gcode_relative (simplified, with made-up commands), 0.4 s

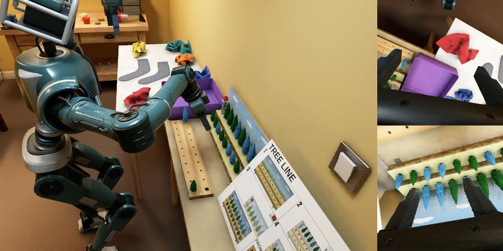R 482 -316 200, 41 -11 -91, 26 97 0, 67. L 269 103 445, 0 0 -100, 0 100 0, 110. Base. Camera 86 -974 758, 35 71 -61, 90 -42 3

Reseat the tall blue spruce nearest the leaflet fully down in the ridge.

T1 G91 G1 X61.5 Y-74.3 Z-19.8 A0.9 B2.6 C-0.4 S35.5
